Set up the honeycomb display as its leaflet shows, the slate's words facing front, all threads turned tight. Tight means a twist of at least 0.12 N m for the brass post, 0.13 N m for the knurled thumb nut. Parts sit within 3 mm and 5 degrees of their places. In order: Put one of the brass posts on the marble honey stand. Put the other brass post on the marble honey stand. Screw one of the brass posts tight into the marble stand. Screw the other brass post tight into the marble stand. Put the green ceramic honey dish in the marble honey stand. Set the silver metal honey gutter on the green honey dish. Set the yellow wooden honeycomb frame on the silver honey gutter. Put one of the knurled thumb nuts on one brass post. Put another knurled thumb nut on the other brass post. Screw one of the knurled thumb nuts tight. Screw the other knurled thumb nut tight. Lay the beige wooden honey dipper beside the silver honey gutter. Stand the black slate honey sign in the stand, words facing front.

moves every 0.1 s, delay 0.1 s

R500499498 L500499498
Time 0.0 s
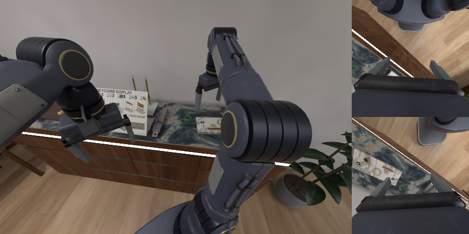C540 R535576359500600500415500448110e531538284 L453577301500600500415500448110e427540231

R500496498 L500497498
R500490499e500491500 L500490499e500491500
R500482499e500482500 L500482499e500482500
R500476498e500478500 L500476499e500478500
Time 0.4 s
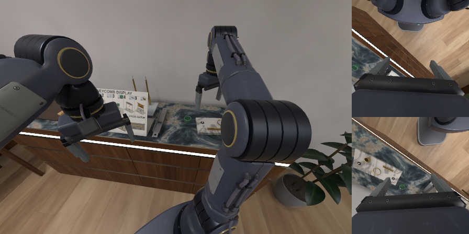C540 R535576359500600500415500448110e531539284 L453576301500600500415500448110e427541231

R500474498e501479501 L500475498e500479501
R501476499e501479501 L500477498e500479500
R501482499e500478499 L500482499e500478499
R500491498e499485498 L500490498e499485498
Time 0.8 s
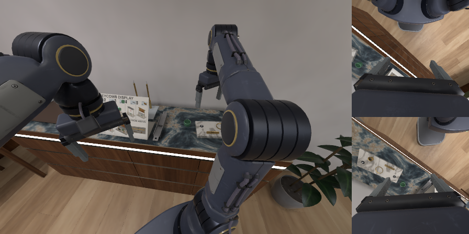C540 R535575359500600500415500448110e531539284 L453575301500600500415500448110e427541231

L501497498
hold
R500498499 L500499499
hold
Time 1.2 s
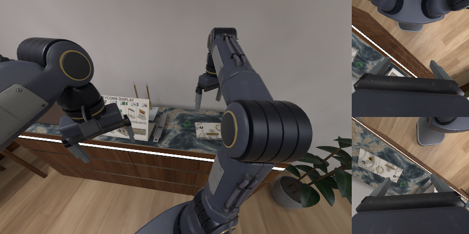C540 R534576359500600500415500448110e531538284 L453577301500600500415500448110e427540231

hold
B504501502
B512503507
B522505512
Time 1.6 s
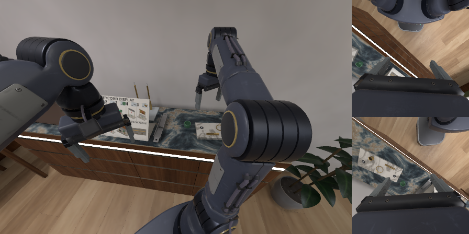C540 R534576359500600500415500448110e531538284 L453576302500600500415500448110e426540231

B532507517
B541510522
B548512527
B556514532
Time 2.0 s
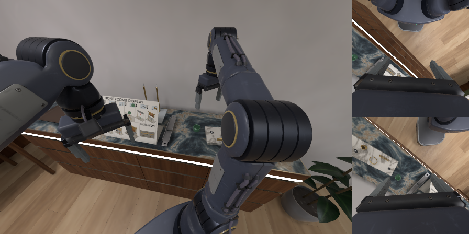C540 R534576359500600500415500448110e533538282 L453576301500600500415500448110e428540230

B561516534
B565517536
B566517537
B568518538
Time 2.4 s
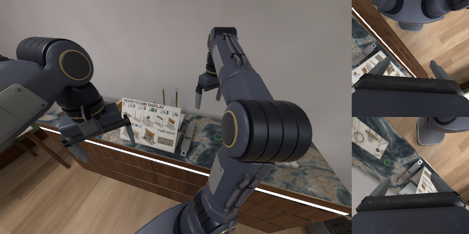C540 R534576359500600500415500448110e534538280 L453577301500600500415500448110e429540229

B567518537
B563516535
B558514533
B554513530
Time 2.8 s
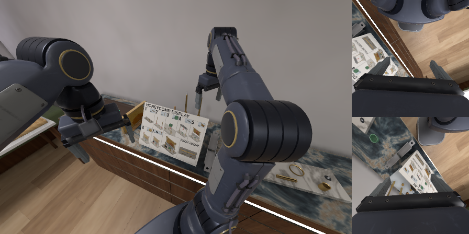C540 R535576359500600500415500448110e532538283 L453577301500600500415500448110e428540230

B548512527
B538510521
B529507516
B520505511
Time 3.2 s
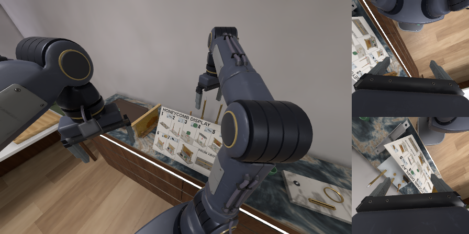C540 R535576359500600500415500448110e533538281 L453577301500600500415500448110e429540229

B510502506
hold
hold
hold
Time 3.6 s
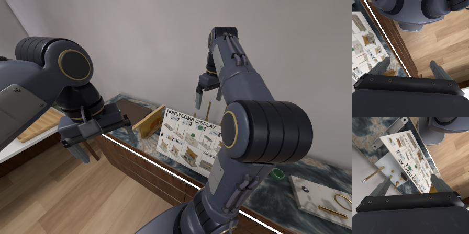C540 R535576359500600500415500448110e532538283 L453576301500600500415500448110e427540230

R499500500
hold
hold
hold
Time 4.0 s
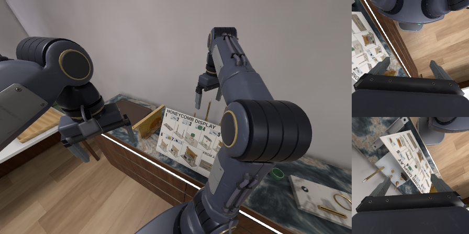C540 R535576359500600500415500448110e531538284 L453577301500600500415500448110e427540231

hold
Re514501500
Re526501501
Re529502502
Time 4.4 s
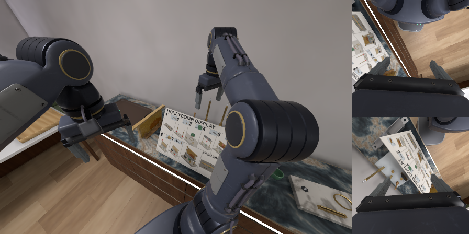C540 R535576359500600500415500448110e534538284 L453576301500600500415500448110e427540231

Re526503503
Re523504504
Re520504504
Re516504504
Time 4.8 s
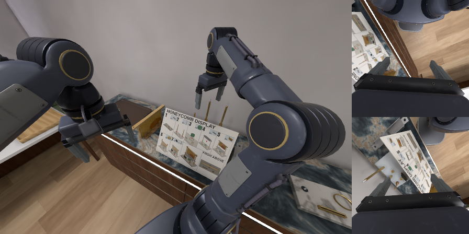C540 R535576359500600500415500448110e545539285 L453577301500600500415500448110e427540231

Re512503504
Re510503503
hold
Re506502502
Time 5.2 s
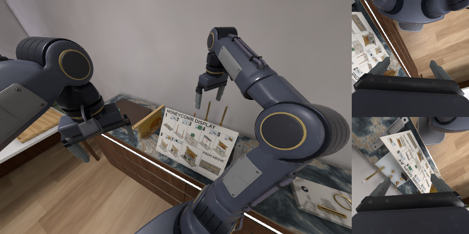C540 R535576359500600500415500448110e550541286 L453576301500600500415500448110e427540231

hold
R503503500500500500460
R512512504500500500460
R521522510500500500460
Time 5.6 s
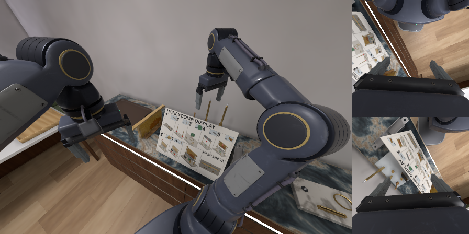C540 R536578360500600500415500448110e552541287 L453576301500600500415500448110e427540231

R530531515500500500460
R538537519500500500462
R542538522
R543536524
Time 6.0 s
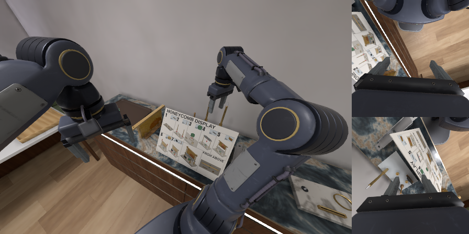C540 R550592367500600499415499448053e553542289 L453576301500600500415500448110e427540231

R544534527
R544532528e518515528
R545532529
R542530528
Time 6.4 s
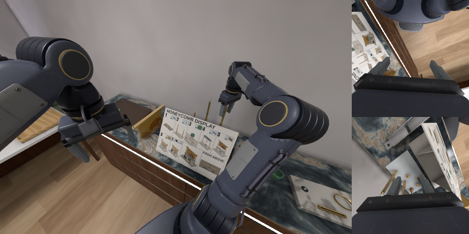C540 R566605378499600499415499448051e561548300 L453576301500600500415500448110e427540231

R541528526
R534524522
R525518516
R516510510
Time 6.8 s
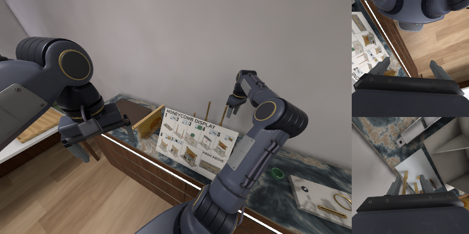C540 R585619390499600499415499448051e569557313 L453577301500600500415500448110e427540231

R509504504
R505502501
R502500500
R500499500501500500500
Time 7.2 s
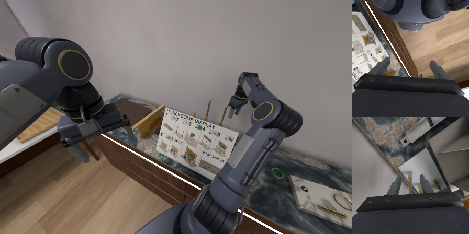C540 R589621392500600499415499448051e571561316 L453576301500600500415500448110e427540231

hold
hold
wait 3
R499498497
hold
